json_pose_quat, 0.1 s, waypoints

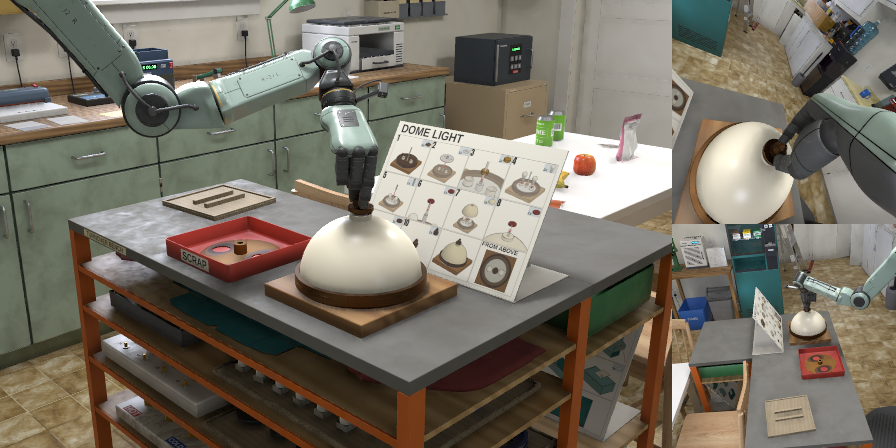R 650 -158 198, 0 0 -100, -11 -99 0, 9, tips 16 36 148, 21 73 149, 8 54 75, -14 51 68. Base. Camera 148 -1456 606, 31 90 -31, 94 -33 -1
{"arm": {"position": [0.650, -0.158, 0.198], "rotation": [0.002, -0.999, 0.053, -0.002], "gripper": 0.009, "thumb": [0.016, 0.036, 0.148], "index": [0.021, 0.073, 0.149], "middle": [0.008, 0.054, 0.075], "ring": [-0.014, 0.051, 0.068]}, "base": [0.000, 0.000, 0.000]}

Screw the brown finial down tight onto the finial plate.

{"arm": {"position": [0.652, -0.157, 0.199], "rotation": [-0.002, -0.993, 0.114, -0.001], "gripper": 0.000, "thumb": [0.025, 0.053, 0.144], "index": [0.023, 0.059, 0.145]}}
